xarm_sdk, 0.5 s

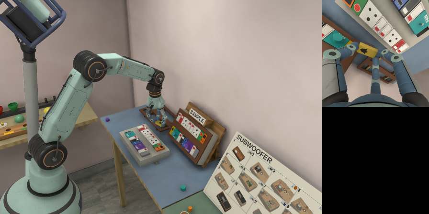R 487 162 927, 2 1 -100, -32 95 0, 32, tips 0 -50 147, 8 6 147, -9 7 147. Base. Camera 60 -991 1735, 31 80 -51, 93 -38 -2
arm.set_servo_cartesian([487.4, 161.8, 926.7, 179.9, 1.2, -161.3])
arm.set_gripper_position(189)
arm.move_thumb(0.0, -49.7, 146.7)
arm.move_index(8.4, 6.0, 147.5)
arm.move_middle(-9.3, 6.6, 147.2)
base.move(0.0, 0.0, 0.0)

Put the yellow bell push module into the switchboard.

arm.set_servo_cartesian([372.7, 213.5, 934.7, 179.3, 0.5, -107.9])
arm.set_gripper_position(99)
arm.move_thumb(0.0, -35.4, 145.1)
arm.move_index(7.5, -1.8, 145.4)
arm.move_middle(-6.3, -4.3, 143.3)
base.move(-0.1, 0.0, 0.0)
